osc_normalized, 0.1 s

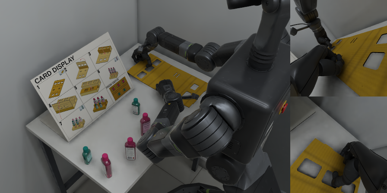R 622 -310 6, -17 1 -99, 99 -2 -17, 31, tips 15 14 112, 15 77 111, 6 44 72, -10 40 63, -21 39 57. L 419 -233 -7, 36 -34 -87, -68 54 -49, 0, tips 34 -67 99, 21 -43 63, 6 -41 64, -10 -37 58, -22 -37 55. Base. Camera -162 697 1074, 42 -56 -71, -79 -61 0

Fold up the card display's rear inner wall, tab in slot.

[-0.017, 0.002, 0.004, 0.002, 0.017, -0.001, 0.43, 0.003, 0.007, -0.003, 0.000, 0.000, 0.000, 0.000, 0.000, -0.006, 0.000, 0.000, -0.006, 0.000, 0.000, 0.000, 0.002, 0.000, -0.001, 0.000, 0.000, 0.000, 1.00, 0.000, 0.000, 0.000, 0.000, 0.000, 0.000, 0.000, 0.000, 0.000, 0.000, 0.000, 0.000, 0.000, 0.000, 0.000, 0.000, 0.000, 0.000]
